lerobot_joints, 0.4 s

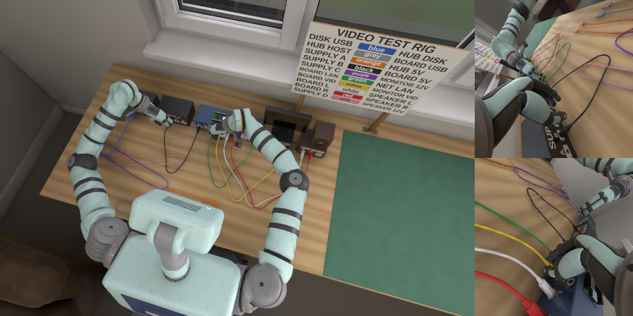R joints 108 32 -79 64 -81 65 112, 626 64 792, 8 1 -100, -9 100 0, 5, tips 13 30 104, 20 47 105, 5 49 104. L joints 71 65 -24 82 143 -113 -25, 595 279 850, 6 0 -100, 2 100 0, 20, tips 13 -23 105, 20 -56 105, 5 -56 106. Torso joints 90. Base. Camera 169 -156 1792, 36 11 -93, 27 -96 -1
{"right_j1.pos": 107.6, "right_j2.pos": 31.8, "right_j3.pos": -78.9, "right_j4.pos": 64.1, "right_j5.pos": -80.6, "right_j6.pos": 64.6, "right_j7.pos": 112.2, "right_grip.pos": 6, "right_thumb_x.pos": 13.0, "right_thumb_y.pos": 30.3, "right_thumb_z.pos": 104.4, "right_index_x.pos": 19.6, "right_index_y.pos": 47.3, "right_index_z.pos": 105.3, "right_middle_x.pos": 5.3, "right_middle_y.pos": 48.6, "right_middle_z.pos": 104.3, "left_j1.pos": 71.0, "left_j2.pos": 65.2, "left_j3.pos": -23.8, "left_j4.pos": 81.5, "left_j5.pos": 143.0, "left_j6.pos": -113.0, "left_j7.pos": -24.9, "left_grip.pos": 25, "left_thumb_x.pos": 12.8, "left_thumb_y.pos": -22.9, "left_thumb_z.pos": 104.6, "left_index_x.pos": 20.1, "left_index_y.pos": -56.0, "left_index_z.pos": 105.1, "left_middle_x.pos": 5.2, "left_middle_y.pos": -56.0, "left_middle_z.pos": 105.6, "t1.pos": 89.6, "forward.pos": 0.0, "left.pos": 0.0, "turn_left.pos": 0.0}

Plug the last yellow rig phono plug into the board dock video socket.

{"right_j1.pos": 107.9, "right_j2.pos": 30.5, "right_j3.pos": -79.0, "right_j4.pos": 60.7, "right_j5.pos": -80.1, "right_j6.pos": 66.0, "right_j7.pos": 109.9, "right_grip.pos": 0, "right_thumb_x.pos": 14.8, "right_thumb_y.pos": 50.2, "right_thumb_z.pos": 96.1, "right_index_x.pos": 17.8, "right_index_y.pos": 37.5, "right_index_z.pos": 101.6, "right_middle_x.pos": 4.5, "right_middle_y.pos": 41.1, "right_middle_z.pos": 101.4, "left_j1.pos": 71.1, "left_j2.pos": 65.0, "left_j3.pos": -23.9, "left_j4.pos": 81.1, "left_j5.pos": 143.0, "left_j6.pos": -113.2, "left_j7.pos": -25.0, "left_grip.pos": 26, "left_thumb_x.pos": 12.7, "left_thumb_y.pos": -22.7, "left_thumb_z.pos": 104.6, "left_index_x.pos": 20.7, "left_index_y.pos": -56.5, "left_index_z.pos": 105.2, "left_middle_x.pos": 5.2, "left_middle_y.pos": -56.4, "left_middle_z.pos": 105.4, "t1.pos": 89.5, "forward.pos": 0.0, "left.pos": 0.0, "turn_left.pos": 0.0}
